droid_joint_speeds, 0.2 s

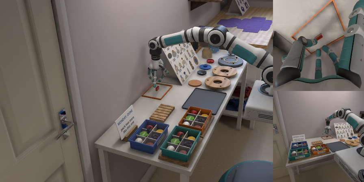R joints 4 57 52 0 72 -4, 770 -49 87, -1 0 -100, 100 -1 -1, 23, tips 0 -19 147, 109 -35 133, 12 16 147, -11 15 146, -109 -35 133. Torso joints 584. Base. Camera -2 1631 988, 43 -77 -47, -89 -46 -6

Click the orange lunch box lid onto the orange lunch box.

[0.01, 0.06, -0.01, 0.00, -0.05, -0.01, 0.86, 0.000, 0.000, 0.000, 0.000, 0.000, 0.000, 0.000, 0.000, 0.000, 0.000, 0.000, 0.000, 0.000, 0.000, 0.000, 0.000, 0.000, 0.000, 0.00]
